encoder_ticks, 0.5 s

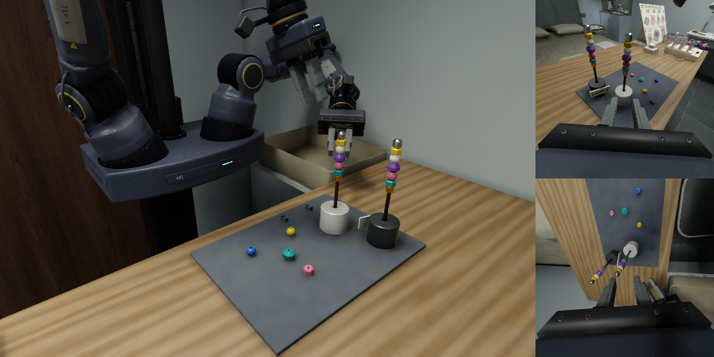R joints -22 35 29 88 140 -60 155, 466 78 1064, 30 19 -93, -95 7 -29, 30. L joints 89 66 79 125 134 -20 -52, 439 201 919, 56 -72 -42, -79 -62 0, 26. Torso joints 498. Base. Camera 875 -366 1189, -70 57 -44, 64 77 -2
1801,2444,2378,3049,3638,1362,3811,30,3061,2794,2945,3473,3571,1818,1459,26,498,0,0,2048

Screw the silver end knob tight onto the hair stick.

1835,2341,2396,3188,3606,1497,3804,30,3060,2793,2945,3472,3571,1818,1460,26,498,0,0,2048
